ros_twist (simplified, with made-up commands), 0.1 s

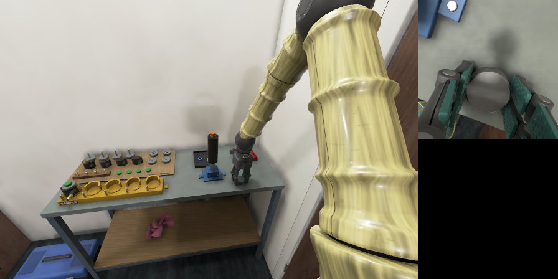R 632 -437 23, 1 0 -100, -14 -99 0, 47. Head -25 31. Camera 132 -38 618, 78 -36 -51, -42 -91 0

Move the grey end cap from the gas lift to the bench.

twist: {linear: {x: 0.006, y: -0.002, z: 0.000}, angular: {x: 0.00, y: 0.00, z: 0.00}}
gripper: {position: 0.070}
head: {pan: 0.00, tilt: 0.00}
